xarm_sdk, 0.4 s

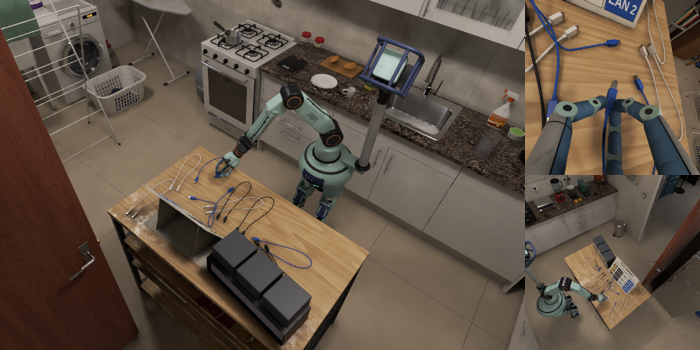R 477 -371 80, 61 -30 -73, -38 -92 7, 6, tips 0 -17 146, 6 6 146, -4 7 143. Base. Camera 1502 633 1574, -57 -40 -72, -62 78 6
arm.set_servo_cartesian([476.6, -370.8, 80.4, 174.6, -42.7, -18.5])
arm.set_gripper_position(38)
arm.move_thumb(0.0, -16.9, 146.4)
arm.move_index(6.5, 5.7, 145.7)
arm.move_middle(-4.1, 6.9, 142.9)
base.move(0.0, 0.0, 0.0)

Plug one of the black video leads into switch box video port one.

arm.set_servo_cartesian([515.4, -367.9, 43.8, 175.7, -39.4, -18.3])
arm.set_gripper_position(0)
arm.move_thumb(1.0, 3.1, 135.3)
arm.move_index(-13.5, -8.3, 129.7)
arm.move_middle(9.9, -6.1, 130.9)
base.move(0.0, 0.2, 0.0)
